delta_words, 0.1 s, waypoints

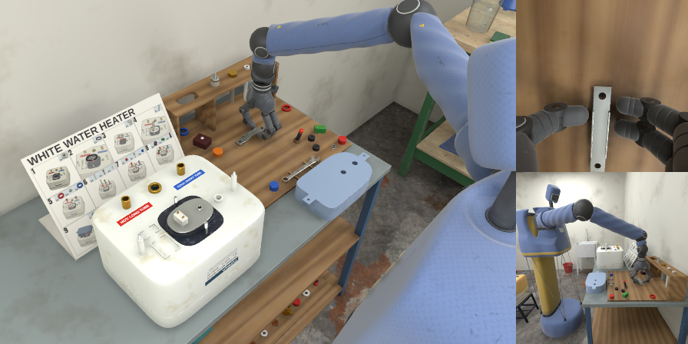R 71 1092 1322, 0 100 0, 72 0 -69, 31, tips 0 -28 158, 15 26 160, -15 26 160. Base. Camera 1113, 5 70 71, 100 -7 0

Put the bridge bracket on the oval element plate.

R down 5 tipaway 0 close 1t500500500i500500500m500500500 B500500500
